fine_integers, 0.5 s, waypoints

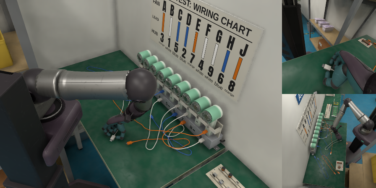R 214 -185 -3, -34 5 -94, 12 99 1, 16, tips 18 26 106, 17 69 108, 6 44 74, -10 40 66, -22 39 59. Base. Camera -459 -472 901, 73 17 -66, 24 -97 1
21423,-18452,-258,-1730,-27852,-390,1560,1762,2558,10628,1725,6869,10756,627,4368,7447,-1017,3991,6576,-2150,3927,5934,0,0,0

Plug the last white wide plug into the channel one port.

21425,-18452,-267,-1727,-27855,-386,662,1765,2914,10634,1859,5906,10771,642,4310,7452,-1022,3983,6576,-2085,3951,5942,15,-15,3
